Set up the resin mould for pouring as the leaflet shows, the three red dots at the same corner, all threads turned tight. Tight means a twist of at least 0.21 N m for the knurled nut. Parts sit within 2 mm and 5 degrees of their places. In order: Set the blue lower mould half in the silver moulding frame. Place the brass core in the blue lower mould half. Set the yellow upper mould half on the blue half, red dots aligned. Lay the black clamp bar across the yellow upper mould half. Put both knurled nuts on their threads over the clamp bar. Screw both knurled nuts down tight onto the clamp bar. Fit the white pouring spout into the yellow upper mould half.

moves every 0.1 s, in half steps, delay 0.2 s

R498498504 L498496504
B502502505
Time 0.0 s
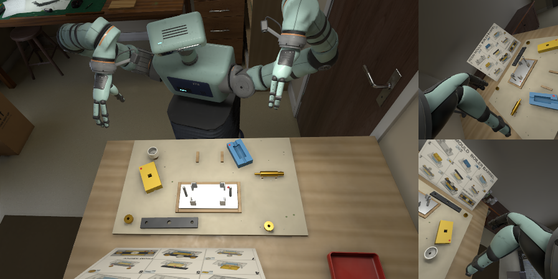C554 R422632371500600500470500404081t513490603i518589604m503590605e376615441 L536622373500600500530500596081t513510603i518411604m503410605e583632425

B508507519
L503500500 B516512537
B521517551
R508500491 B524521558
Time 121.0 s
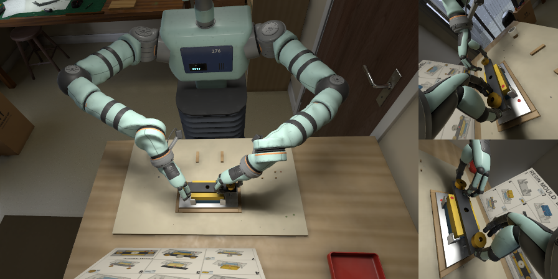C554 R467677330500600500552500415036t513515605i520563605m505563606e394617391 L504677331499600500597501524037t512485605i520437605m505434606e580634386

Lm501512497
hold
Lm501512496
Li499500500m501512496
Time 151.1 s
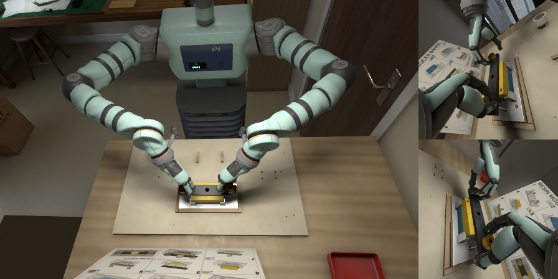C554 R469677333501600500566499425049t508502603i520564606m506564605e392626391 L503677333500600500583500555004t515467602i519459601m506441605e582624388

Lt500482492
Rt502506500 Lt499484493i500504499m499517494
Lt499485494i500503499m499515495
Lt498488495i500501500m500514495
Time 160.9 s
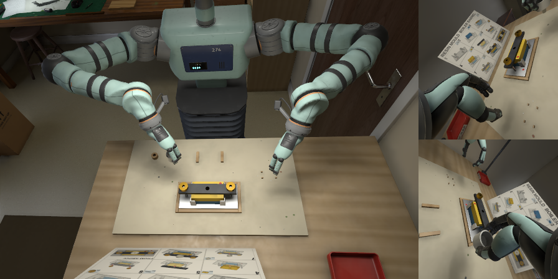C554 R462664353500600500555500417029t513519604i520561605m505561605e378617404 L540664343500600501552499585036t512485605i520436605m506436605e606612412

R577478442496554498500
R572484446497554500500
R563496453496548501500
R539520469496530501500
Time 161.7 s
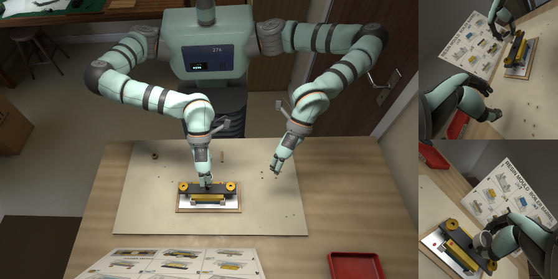C554 R487666333500600498498498400029t513519604i520561605m505561605e417611385 L540664343500600501552500585036t512485605i520436605m506436605e606612412

R500504503
hold
hold
hold
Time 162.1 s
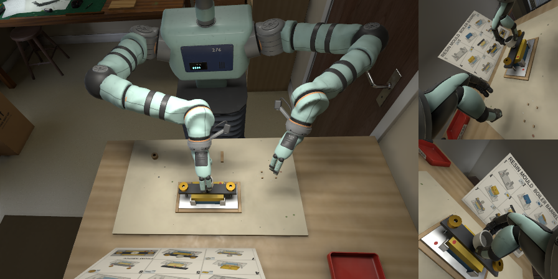C554 R487670333501600498498498400029t513519604i520561605m505561605e417614384 L540664343500600501552500585036t512485605i520436605m506436605e606612413

hold
R495498504
R495498504
hold
hold
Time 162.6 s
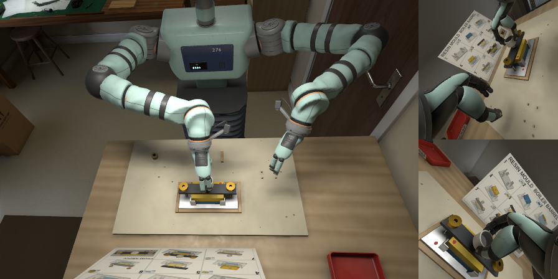C554 R487670333501600498498498400029t513519604i520561605m505561605e417614384 L540664343500600501552499585036t512485605i520436605m506436605e606612413

hold
R497496502
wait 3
R498500501498502501500
R497504500
R497506500
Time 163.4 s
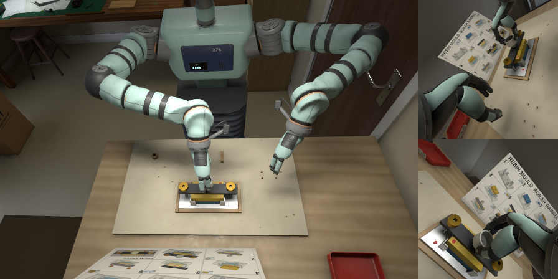C554 R487670333501600498498498400029t513519604i520561605m505561605e417614384 L540664343500600501552500585036t512485605i520436605m506436605e606612413

R498506501
R498506501
R497506502
R497506502
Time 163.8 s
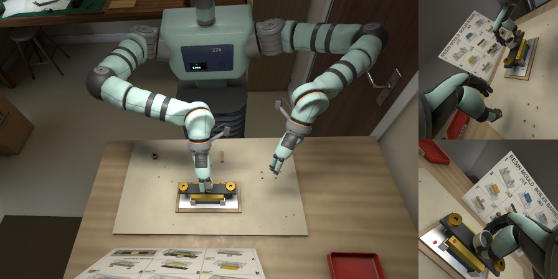C554 R487672332500600497498497400029t513519604i520561605m505561605e417615383 L540664343500600501552500585036t512485605i520436605m506436605e606612413

R498506501
R498508501
R497508502
R497506502
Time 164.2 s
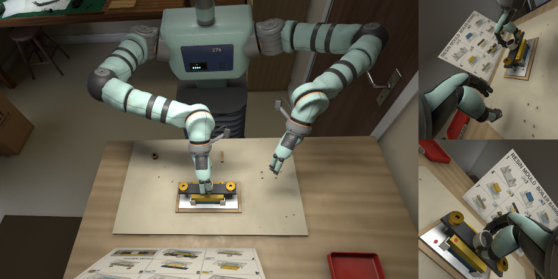C554 R487674332500600497498497400029t513519604i520561605m505561605e417617383 L540664343500600501552500585036t512485605i520436605m506436605e606612413

R498504504
R498502504
hold
hold
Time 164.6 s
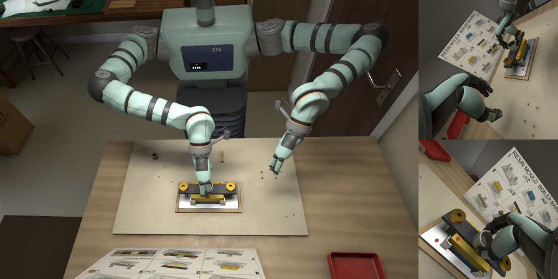C554 R487676332500600497497497400029t513519604i520561605m505561605e417618383 L540664343500600501552500585036t512485605i520436605m506436605e606612413

R498498501t500508498i499496499m500496499
Rt500499500i500499500m500499500
Ri500501500m500501500
Rt500499500i500502500m500502500
Rt500499500i500503500m500503500
Rt500498500i500503500m500503500
Rt500494500i500505500m500505500
Ri500503500
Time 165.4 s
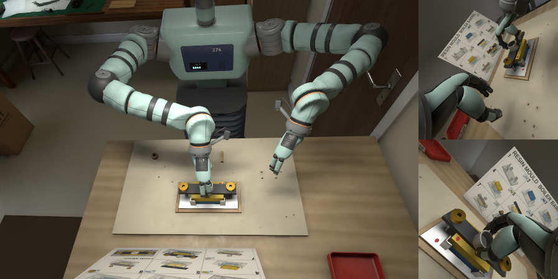C554 R487676332500600497498497400034t513517604i520563605m505563605e417618383 L540664343500600501552500585036t512485605i520436605m506436605e606612413

Ri500502500
hold
R497488502
R497474502
